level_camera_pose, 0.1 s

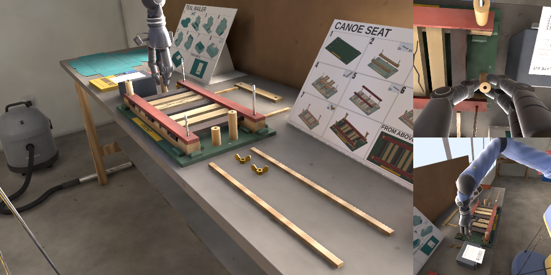R -176 345 1211, 0 100 0, -50 0 86, 8, tips 0 -15 177, 15 17 178, -15 15 178. Base. Camera 1244, -3 43 90, 100 8 0
R456586553500600500450500586008t500500500i500500500m500500500 B500500500

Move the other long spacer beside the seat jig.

R456586553500600499450500586010t500498500i500502500m500502500
